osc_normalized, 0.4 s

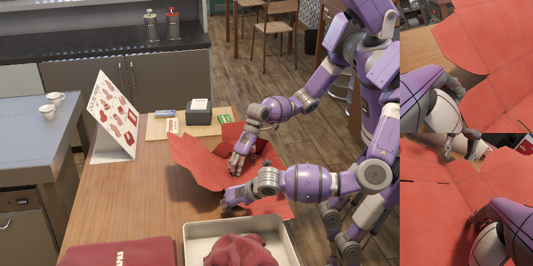R 482 -32 835, 2 0 -100, 72 70 1, 96, tips 17 -10 123, 22 106 124, 4 111 124, -12 107 121. L 552 198 854, -15 -42 -90, -98 20 7, 42, tips 16 -18 125, 21 -75 125, 4 -75 125, -12 -76 122. Base. Camera 733 1216 1764, -5 -86 -52, -99 10 -6

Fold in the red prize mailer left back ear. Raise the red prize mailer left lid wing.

[0.000, 0.000, 0.000, 0.000, 0.000, 0.000, -0.78, -0.006, 0.002, -0.001, 0.000, 0.000, 0.000, 0.000, -0.017, 0.002, 0.002, 0.003, 0.007, -0.171, -0.263, 0.186, -0.196, 0.036, 0.000, 0.12, 0.000, 0.000, 0.000, 0.000, 0.000, 0.000, 0.000, 0.000, 0.000, 0.000, 0.000, 0.000, 0.000, 0.000, 0.000]
